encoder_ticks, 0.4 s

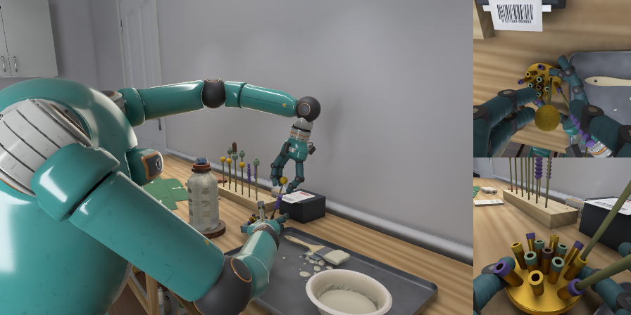R joints 58 17 -63 75 112 -11 13, 478 216 33, 26 94 -22, 96 -23 14, 84, tips 0 -48 148, 12 76 146, -12 30 147. L joints 107 46 -93 66 -70 94 -28, 539 196 158, -25 12 -96, 34 -92 -21, 34, tips 0 26 145, 12 -24 147, -12 -25 146. Torso joints 457. Base. Camera 211 -711 447, 20 96 -21, 98 -21 -3
2706,2236,1328,2898,3322,1928,2200,84,0,-48,148,12,76,146,-12,30,147,3264,2574,991,2804,1247,3122,1725,34,0,26,145,12,-24,147,-12,-25,146,457,0,0,2048

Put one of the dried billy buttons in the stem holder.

2708,2236,1324,2895,3321,1928,2203,68,0,-44,148,12,76,146,-12,16,143,3275,2575,995,2796,1252,3137,1721,33,0,26,146,12,-25,147,-12,-24,147,456,0,0,2048
